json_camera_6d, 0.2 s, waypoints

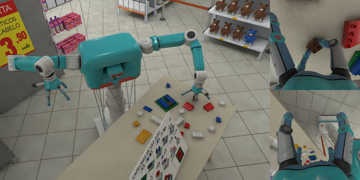R -435 29 1149, 3 71 70, 40 -65 64, 126, tips 0 -73 123, 72 0 123, 0 72 123, -72 0 123. L 448 57 1522, 4 72 70, -23 68 -69, 29, tips 0 20 124, 96 0 108, 0 -23 123, -96 0 108. Base. Camera 1137, -3 -71 -70
{"right": {"position": [-0.435, 0.029, 1.149], "rotation": [-0.915, -0.260, 0.308, 0.401, -0.653, 0.643], "gripper": 0.126, "thumb": [0.000, -0.073, 0.123], "index": [0.072, 0.000, 0.123], "middle": [0.000, 0.072, 0.123], "ring": [-0.072, 0.000, 0.123]}, "left": {"position": [0.448, 0.057, 1.522], "rotation": [0.972, 0.134, -0.194, -0.232, 0.683, -0.692], "gripper": 0.029, "thumb": [0.000, 0.020, 0.124], "index": [0.096, 0.000, 0.108], "middle": [0.000, -0.023, 0.123], "ring": [-0.096, 0.000, 0.108]}, "base": [0.000, 0.000, 0.000]}

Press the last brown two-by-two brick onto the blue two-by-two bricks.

{"right": {"position": [-0.435, 0.029, 1.149], "rotation": [-0.916, -0.258, 0.306, 0.399, -0.654, 0.643], "gripper": 0.126, "thumb": [0.000, -0.073, 0.123], "index": [0.072, 0.000, 0.123], "middle": [0.000, 0.072, 0.123], "ring": [-0.072, 0.000, 0.123]}, "left": {"position": [0.443, 0.046, 1.512], "rotation": [0.972, 0.134, -0.194, -0.232, 0.683, -0.693], "gripper": 0.013, "thumb": [0.000, 0.009, 0.118], "index": [0.095, 0.000, 0.110], "middle": [0.000, -0.008, 0.116], "ring": [-0.095, 0.000, 0.109]}, "base": [0.000, 0.000, -0.001]}
